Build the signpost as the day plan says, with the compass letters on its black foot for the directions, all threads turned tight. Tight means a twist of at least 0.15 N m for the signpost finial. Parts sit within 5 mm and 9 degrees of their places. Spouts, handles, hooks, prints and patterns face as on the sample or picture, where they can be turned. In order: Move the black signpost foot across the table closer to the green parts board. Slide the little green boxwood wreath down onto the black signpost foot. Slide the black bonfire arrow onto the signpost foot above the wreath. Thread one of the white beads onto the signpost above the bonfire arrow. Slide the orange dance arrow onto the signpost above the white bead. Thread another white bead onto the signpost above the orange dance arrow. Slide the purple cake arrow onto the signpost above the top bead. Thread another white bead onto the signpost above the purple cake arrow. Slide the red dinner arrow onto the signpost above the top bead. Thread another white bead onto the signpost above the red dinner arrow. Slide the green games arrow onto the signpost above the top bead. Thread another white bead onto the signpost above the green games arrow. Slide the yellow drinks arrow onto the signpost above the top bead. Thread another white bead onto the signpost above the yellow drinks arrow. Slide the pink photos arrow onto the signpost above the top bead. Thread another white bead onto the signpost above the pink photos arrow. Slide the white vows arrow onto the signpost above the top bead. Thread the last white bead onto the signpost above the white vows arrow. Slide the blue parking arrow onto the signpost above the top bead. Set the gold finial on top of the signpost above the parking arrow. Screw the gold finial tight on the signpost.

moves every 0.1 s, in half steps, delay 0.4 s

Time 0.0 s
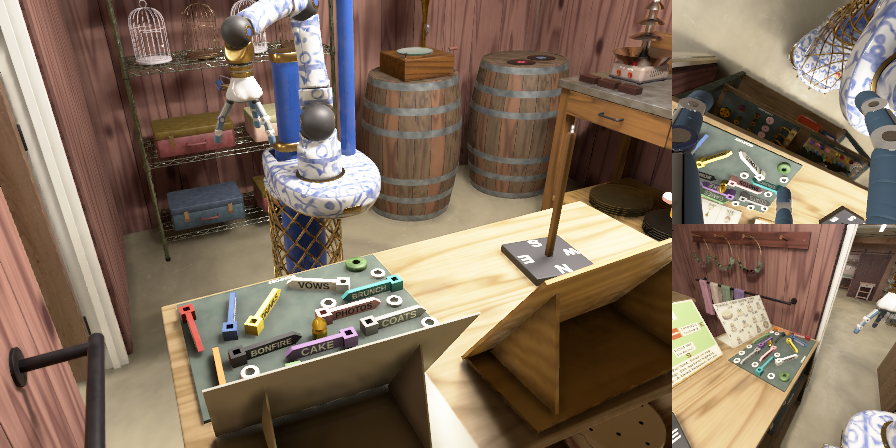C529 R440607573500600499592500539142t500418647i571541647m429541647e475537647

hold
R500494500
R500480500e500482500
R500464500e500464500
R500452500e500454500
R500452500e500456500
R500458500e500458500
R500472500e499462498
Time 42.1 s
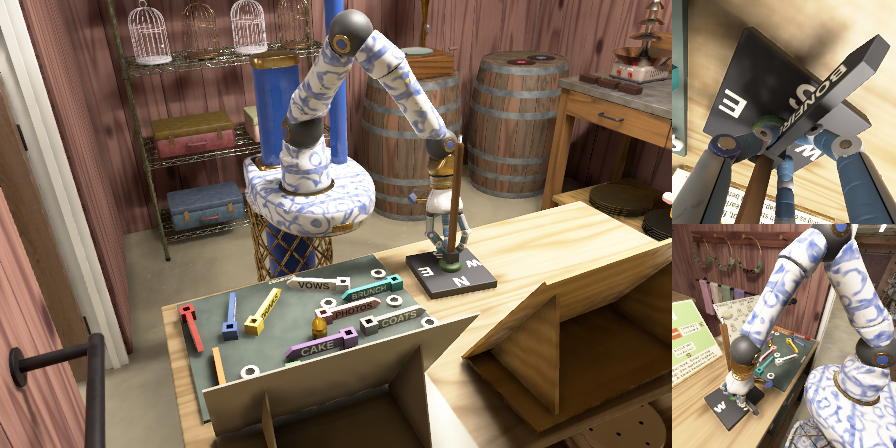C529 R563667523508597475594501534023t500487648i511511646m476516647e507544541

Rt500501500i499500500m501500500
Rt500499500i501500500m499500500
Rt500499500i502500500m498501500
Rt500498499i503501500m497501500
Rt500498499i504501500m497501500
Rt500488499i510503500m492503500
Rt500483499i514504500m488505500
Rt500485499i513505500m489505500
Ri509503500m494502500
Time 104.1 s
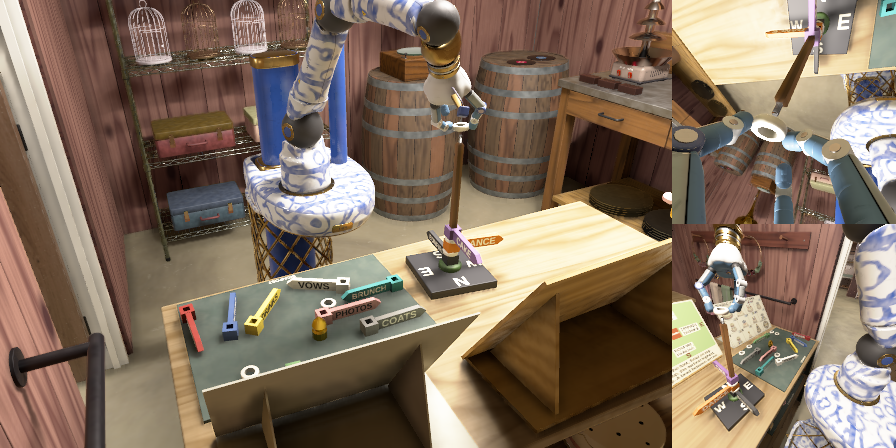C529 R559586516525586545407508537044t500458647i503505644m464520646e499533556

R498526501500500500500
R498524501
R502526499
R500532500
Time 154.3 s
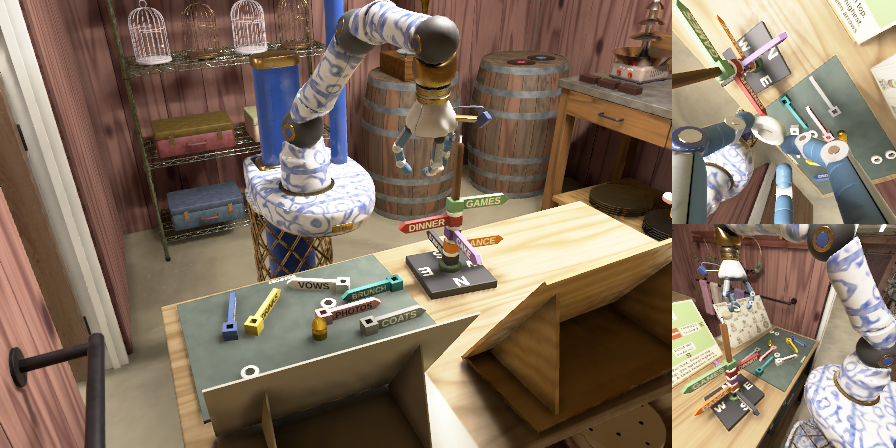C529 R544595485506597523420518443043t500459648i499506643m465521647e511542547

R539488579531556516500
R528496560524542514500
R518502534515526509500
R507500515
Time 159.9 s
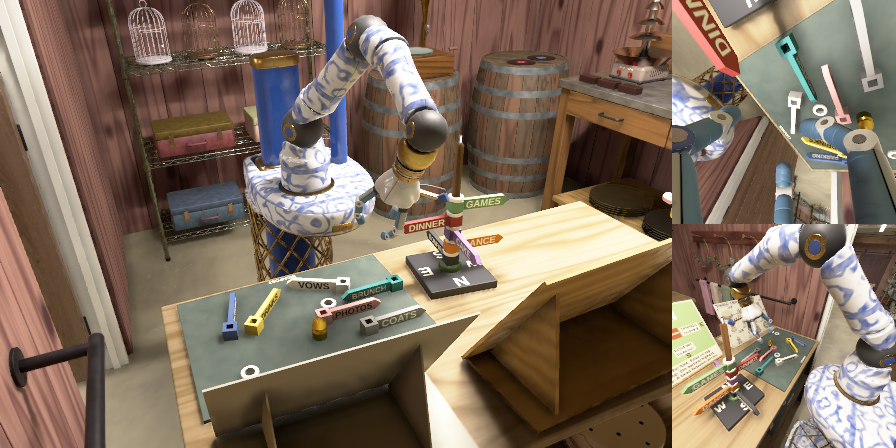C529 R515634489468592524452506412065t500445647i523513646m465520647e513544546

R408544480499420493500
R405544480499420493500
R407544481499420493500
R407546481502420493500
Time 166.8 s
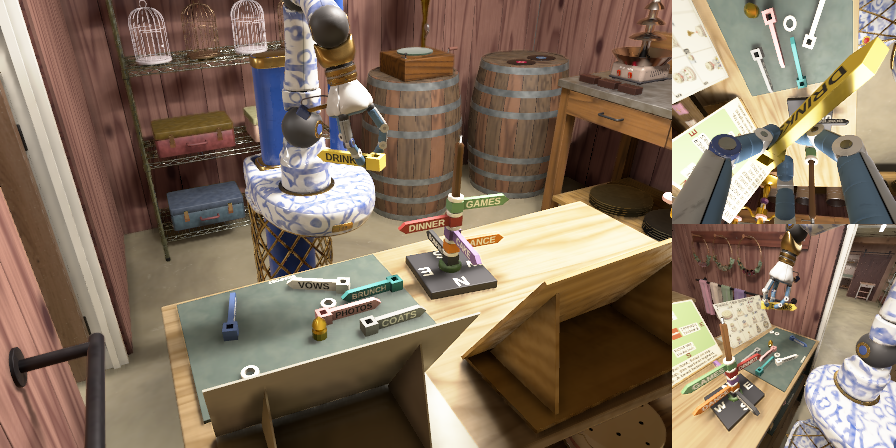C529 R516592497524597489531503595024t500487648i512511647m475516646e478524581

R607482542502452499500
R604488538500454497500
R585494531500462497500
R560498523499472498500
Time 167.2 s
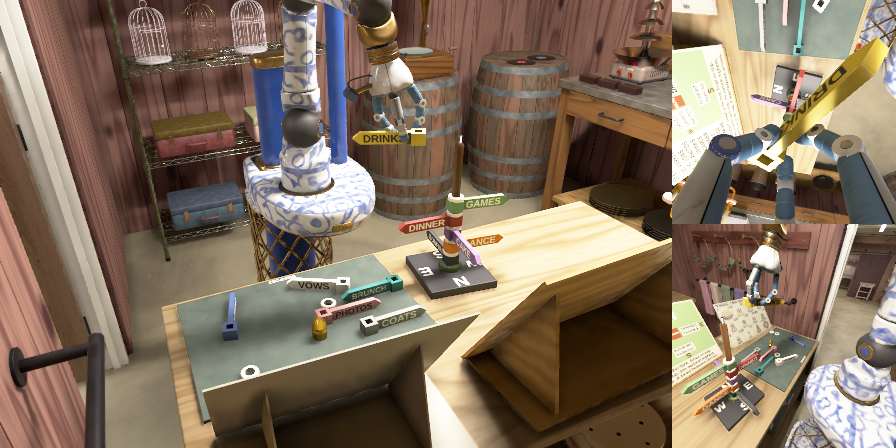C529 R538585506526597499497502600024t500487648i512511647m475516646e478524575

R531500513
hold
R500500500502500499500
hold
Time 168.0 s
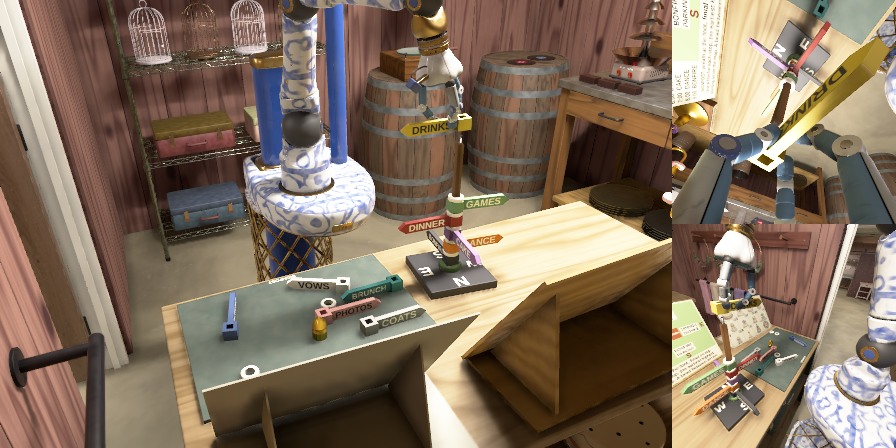C529 R556584514526596507468502595024t500487648i512511647m475516646e479526563

R499534498497498503500
R499530498
R500526500
R500524500
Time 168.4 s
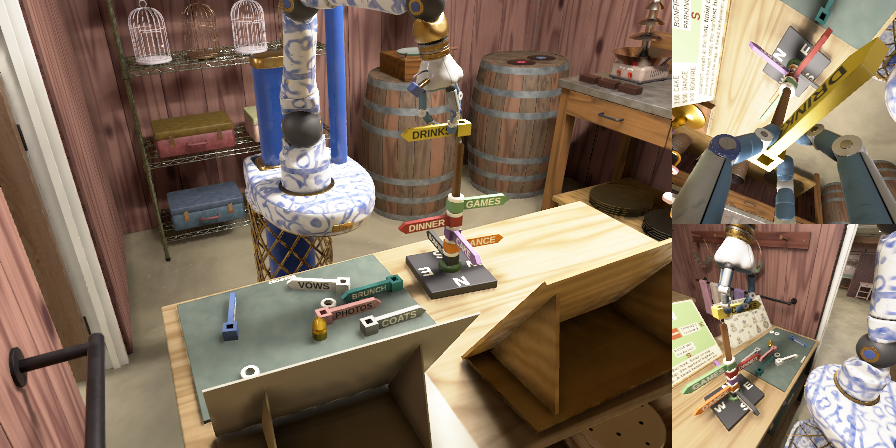C529 R557588514523597503465505594024t500487648i512511647m475516646e480526563

R500528500
R500546500
R500566500
R500582500
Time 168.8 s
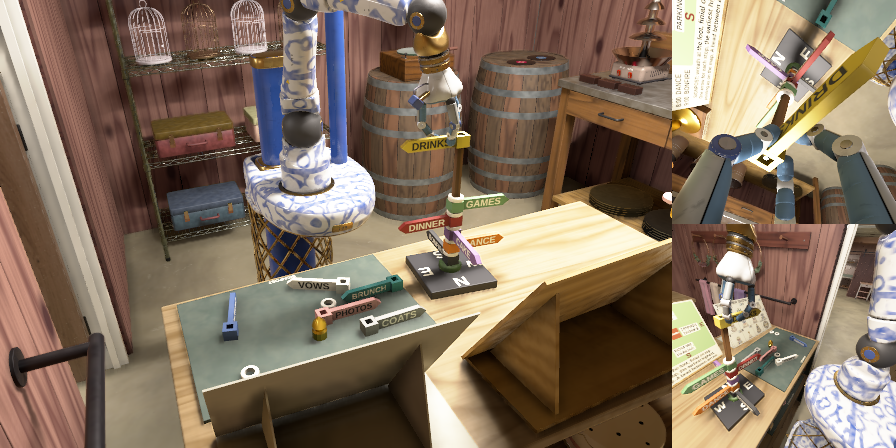C529 R556594513523597503465506593023t500487648i512511647m475516646e479526563

R500586500
R498578501
R498564501
R500544500
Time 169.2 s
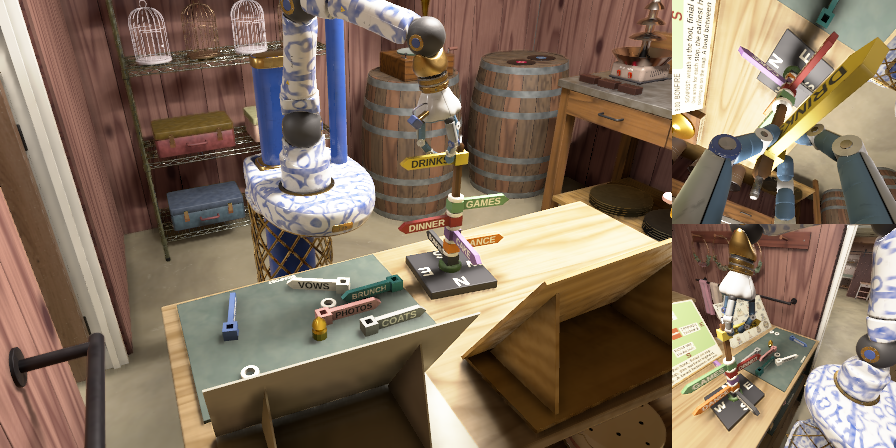C529 R556607513523597503465506593023t500487648i512511647m475516646e480527560

R500528500
R500514500
hold
hold
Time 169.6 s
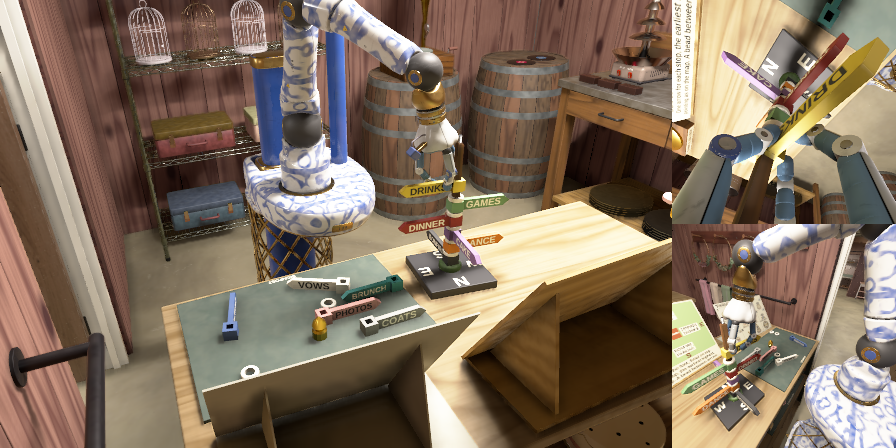C529 R556621513523597503465506593023t500487648i512511647m475516646e480529554

hold
hold
hold
hold
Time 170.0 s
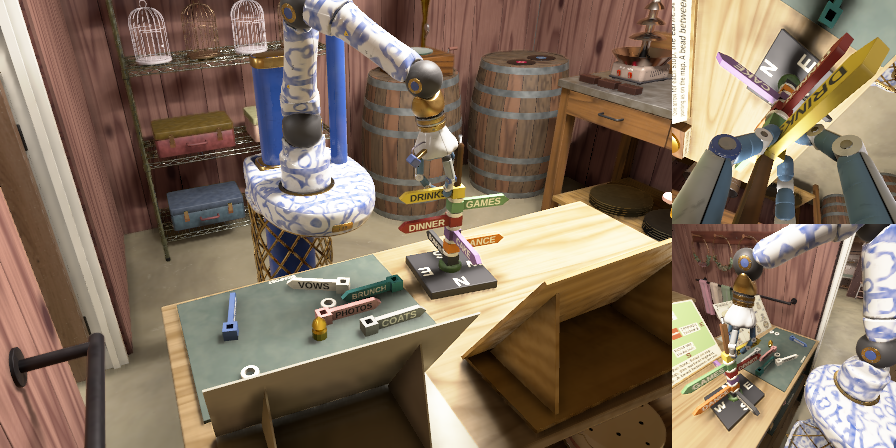C529 R556623513523597503465506593023t500487648i512511647m475516646e480530554

R499498498
hold
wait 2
R500500500t500509496i498495498m502495499
Rt500501500i500499500m500499500
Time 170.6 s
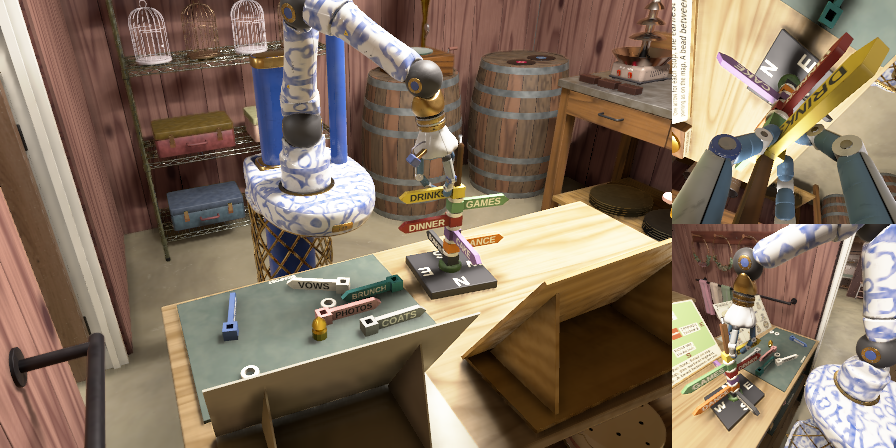C529 R556622513523597503465506593023t500487648i512511647m475516646e480530554

Rt500499500i501500500m499500500
R497496500t500498500i502500500m499500500
R487480497t500498499i503500500m498501500
R470460491500502500500t500498499i503501500m497501500
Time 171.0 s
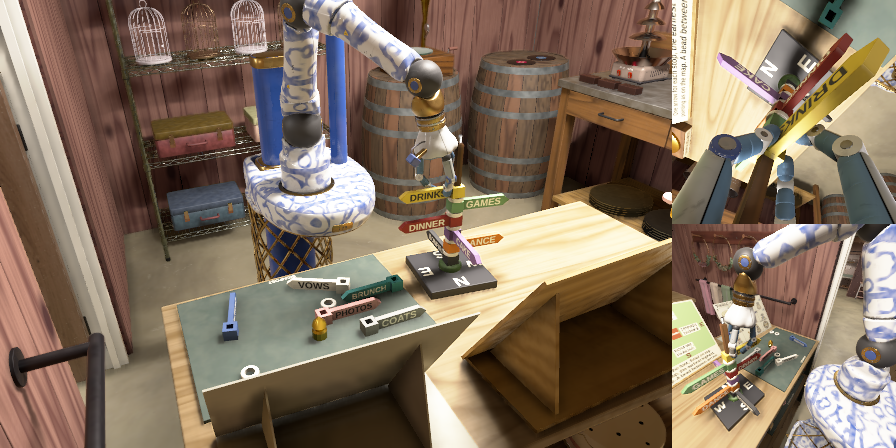C529 R556622513523597503465506593025t500487648i512512647m475517647e480530554

R448452478499512498500t500491499i508503500m493503500
R430456462500524497500t500484499i512504500m489505500
R417480447502536496500t500484499i513504500m488505500
R413506435502544493500m493503500
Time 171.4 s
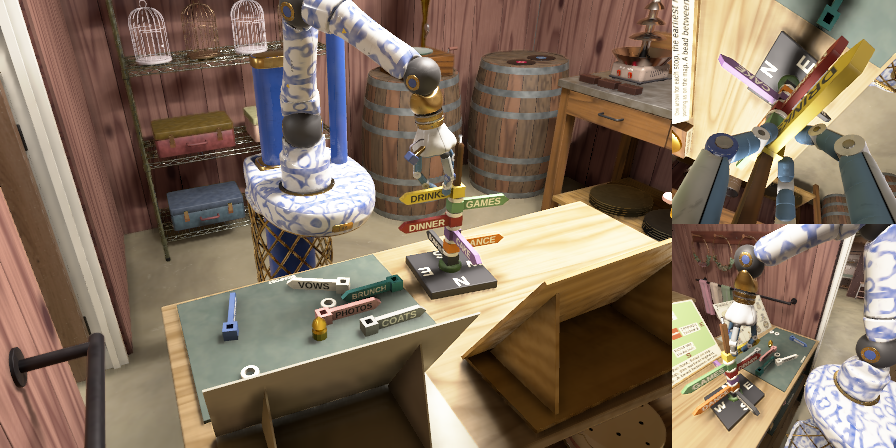C529 R554619512523597502465506594030t500484648i515513647m473518647e479528557

R413526429501548492500m498500500
R414534431499548493500i502500500m502499500
R417540431499548493500m503498500
R417544431498550494500m504497500
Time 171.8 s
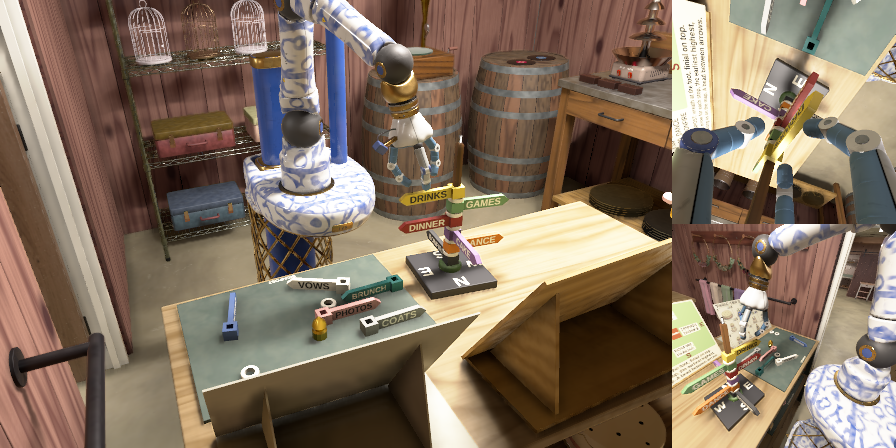C529 R538614502526596497488506599057t500467647i527517647m462523647e475526564

R420546431498550494500m504497500
R421548433495548494500m504497500e471514465
R422550434495548494500m504498500
R421552433495548494500m504498500
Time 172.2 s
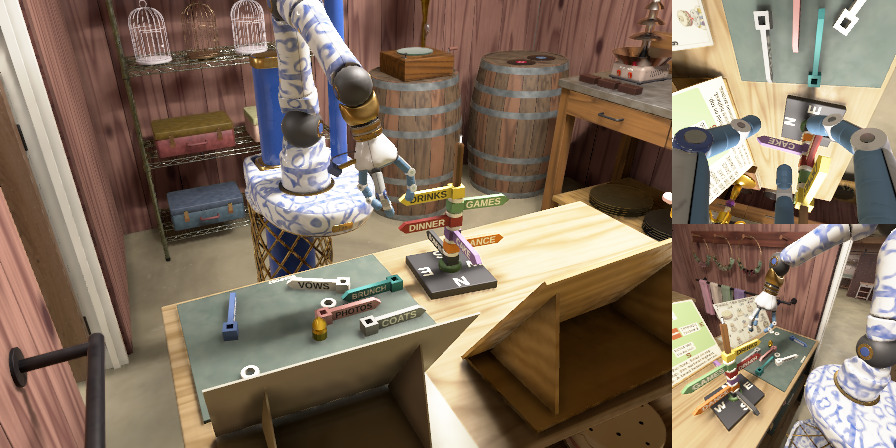C529 R521622486529595487524506597057t500466647i529517647m464521647e471527560

R425554435493548495500
R427554433493548495500
R427556433492550496500
R427556433493550498500
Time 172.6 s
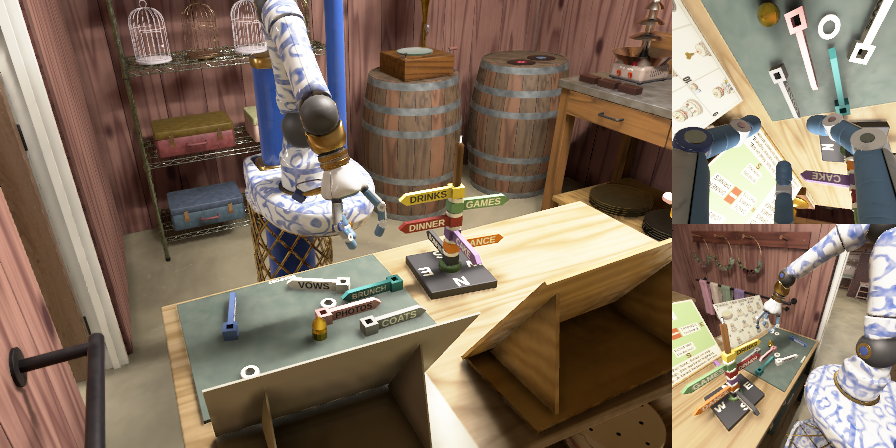C529 R504632472528593475556505583054t500466647i529517647m468518647e465530552

R428556435493548498500
R428558435490548498500
R428560435492550499500
R430560434492550499500
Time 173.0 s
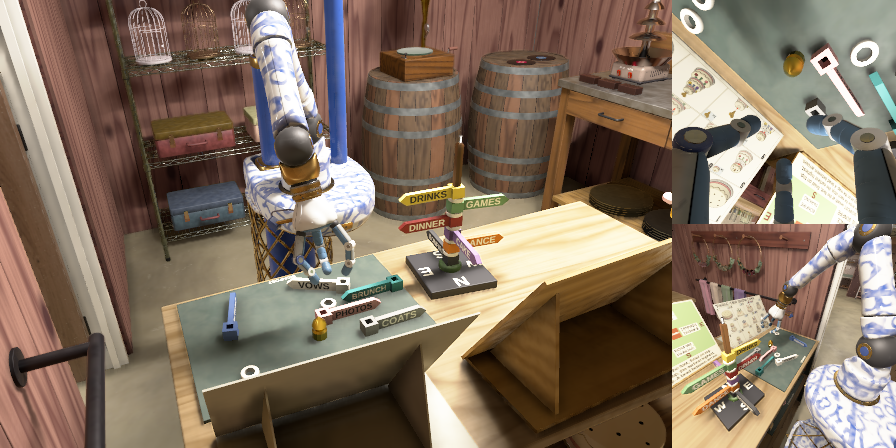C529 R489644458520591463581505558053t500466647i529517647m470517647e462536542

R432560434490548500500
R433558438490546500500
R447548448493540501500
R463534461494530502500
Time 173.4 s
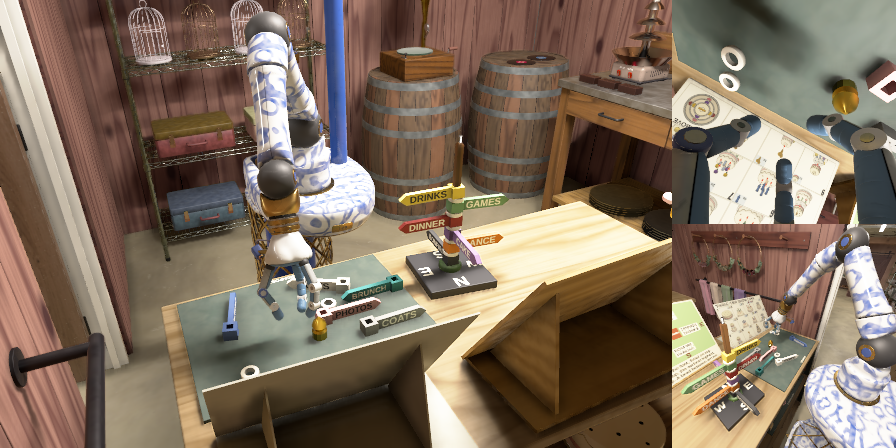C529 R473656443508589454596505527053t500466647i529517647m470517647e464544530

R482516478
hold
R500500500
hold
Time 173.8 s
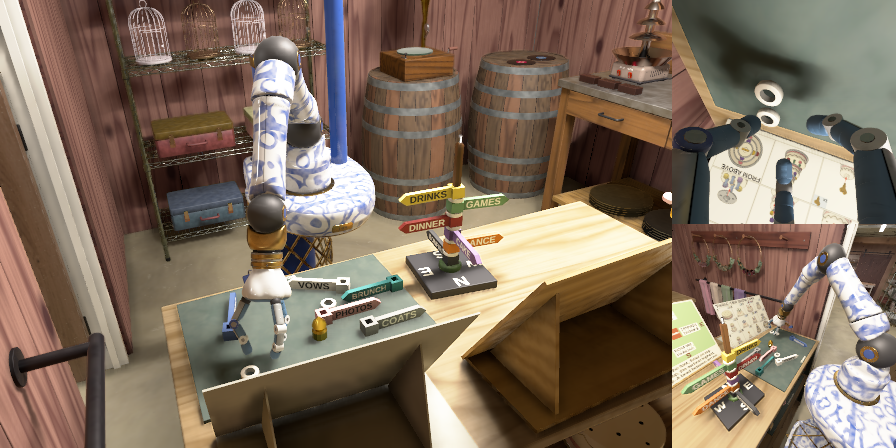C529 R461666432495586450600505499053t500466647i529517647m470517647e470554520

hold
R500500500500502500500
Rt500478500i492495502m494503500
Ri490494501
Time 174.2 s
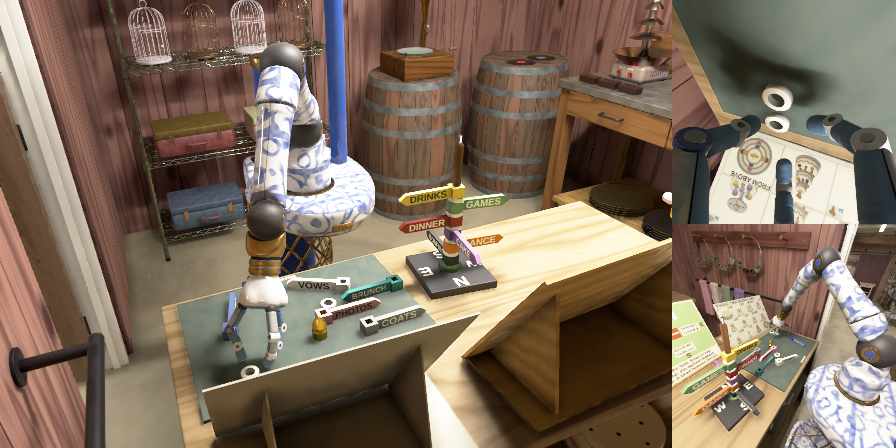C529 R460667432494586449600506497053t500466647i529517647m470517647e471555519

Ri489494500
Ri487492498
Ri487492497
Ri486492496
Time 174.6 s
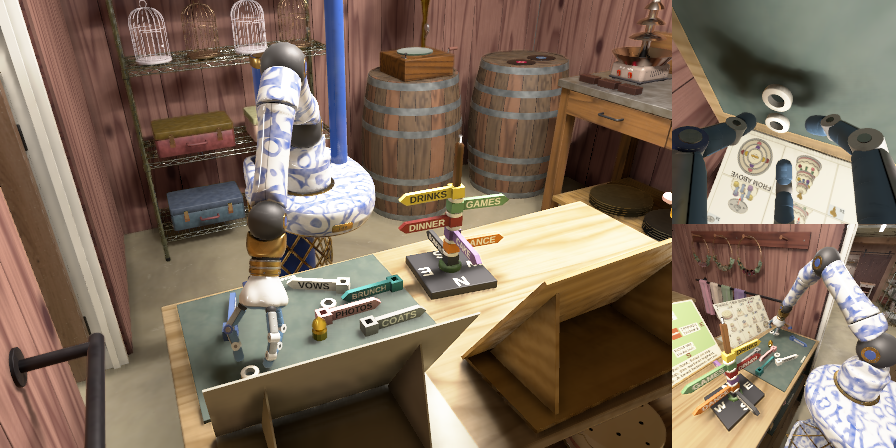C529 R460667432493586449600506496062t500449647i524514648m466519647e471555519

Ri489494496
hold
hold
hold
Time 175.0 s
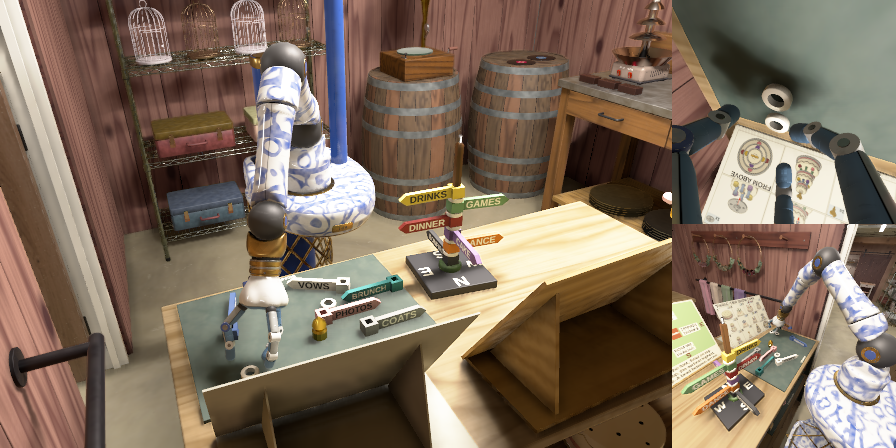C529 R460667432493586449600506496056t500444647i509505646m464520647e471555519

R500526500
R500552500
R500556500
R500538500
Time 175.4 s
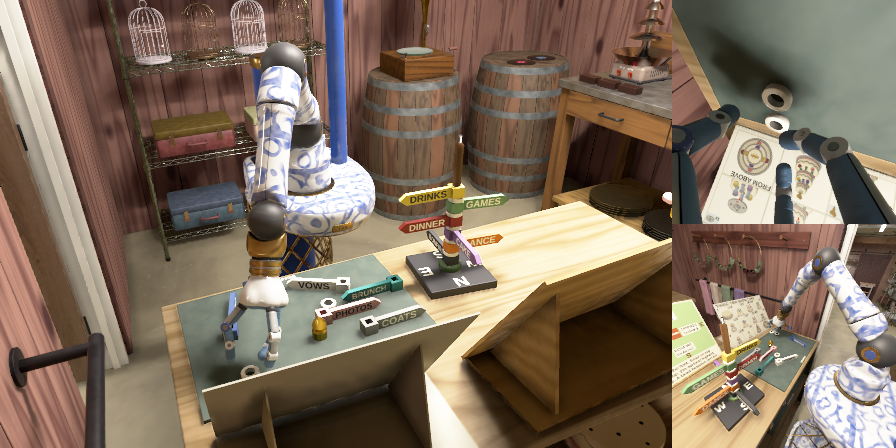C529 R460667432493586449600506496051t500444647i503501643m464520647e471555519

R500518500
hold
hold
R498500501i501500500
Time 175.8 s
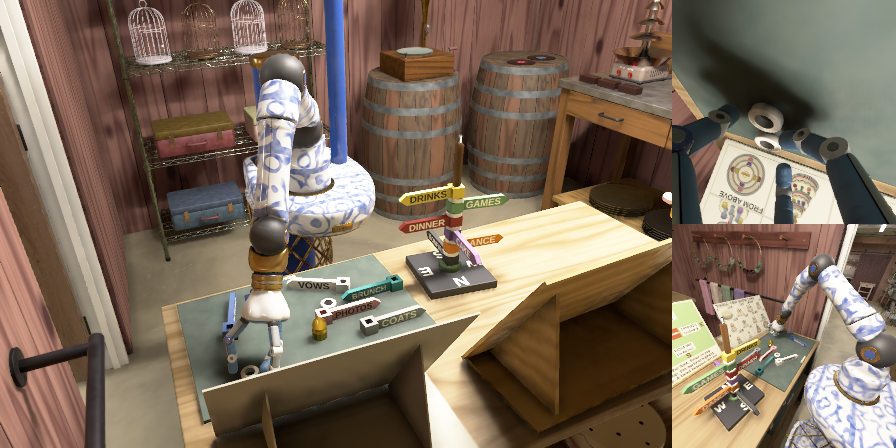C529 R460677431493586449600506496051t500444647i502501643m464520647e471560515

Rt500513500
R500500500
Rt500512500i502501501
Rt500513499i501500501
Rt500514498
Rt500515497i501498501
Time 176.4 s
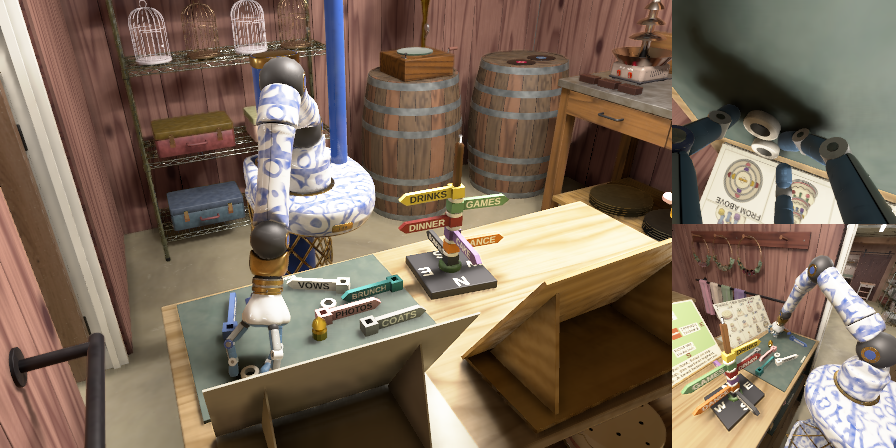C529 R460677432493586449600506496047t500450647i502501642m464520647e471561515

Rt500515497i501495500
Rt500514497i501493500
Ri500493499
Ri499492498
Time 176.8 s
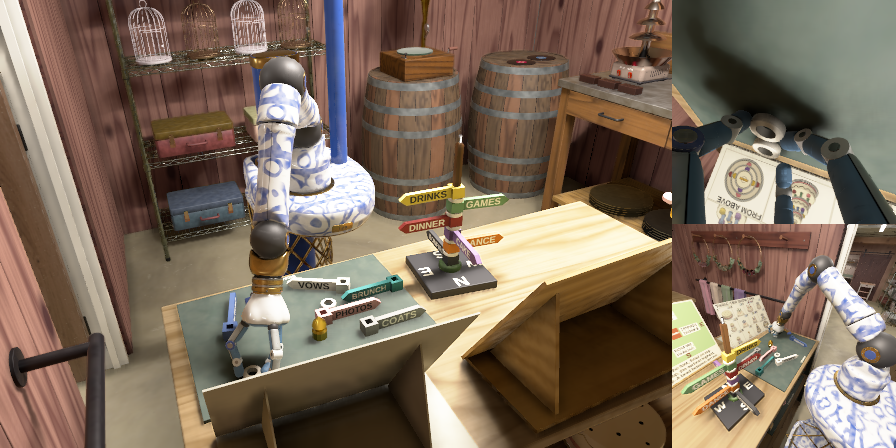C529 R460677432493586449600506496043t500458647i502504643m464520647e471561515

Rt500513497i499492497
hold
hold
Rt500500501i501496499
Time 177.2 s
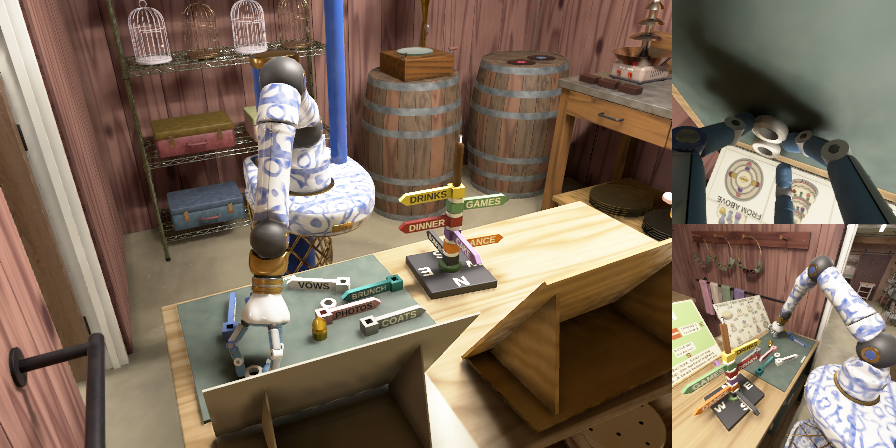C529 R460677432493586449600506496042t500460647i501506644m464520647e471561515

R502500499
R500496500t500501500
R500488500
R500466500
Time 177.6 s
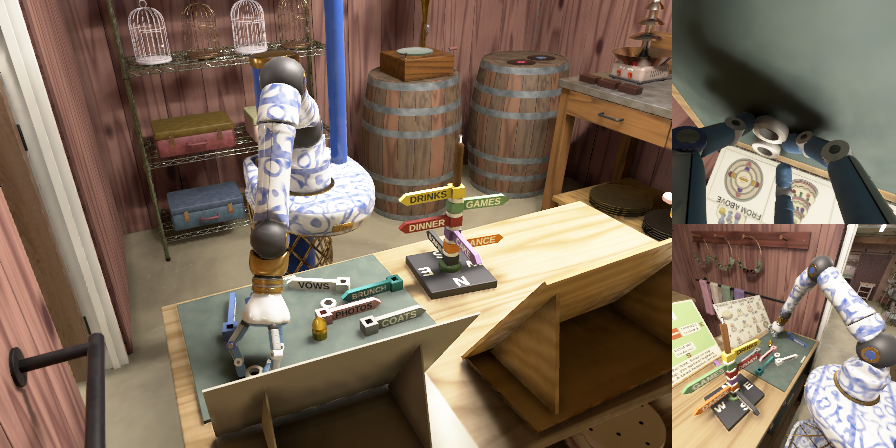C529 R460677432493586449600506496042t500460647i501506643m464520647e471561515

R501444502500502497500
R508420506504522483500
R515402511509544470500e518446544
R525394518511556463500e534448547
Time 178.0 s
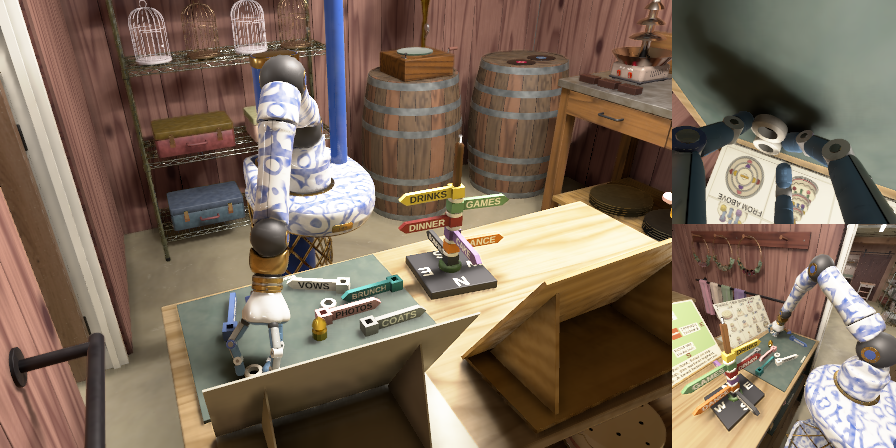C529 R460674432493586449600506496043t500458647i502505643m464520647e471559516

R534396526514562460500
R541402534517566460500
R546406537518568462500
R553410542519570463500
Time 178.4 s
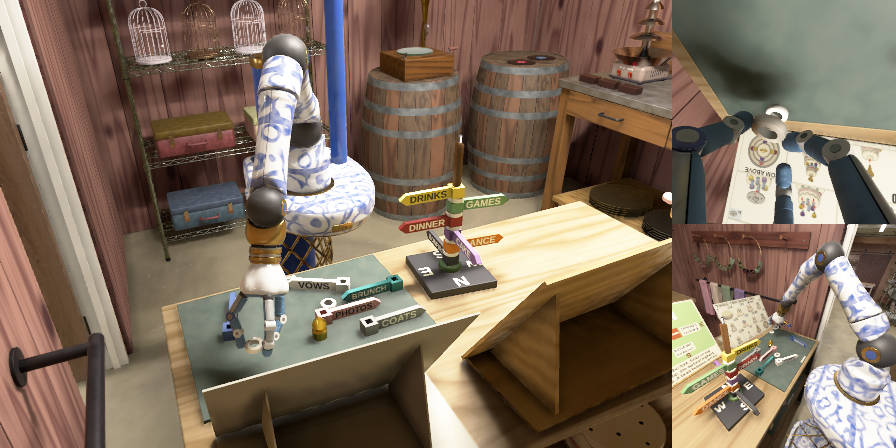C529 R463656434496589455595489471043t500458647i502505643m464520647e474548525

R557414544520570465500
R559418547520570468500
R562422550523570471500
R565426553524570472500
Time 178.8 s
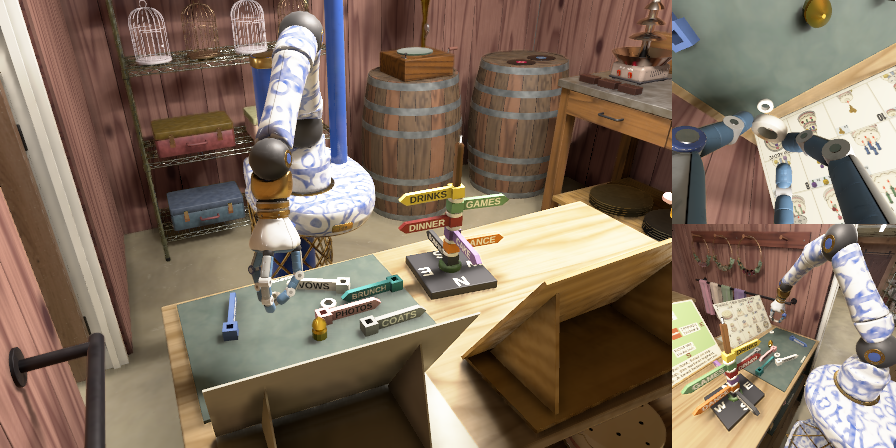C529 R473636442503594466565473429043t500458647i502505643m464520647e482540535

R567430553525572474500
R570434556526572478500
R571438558528572480500
R572442560529572481500
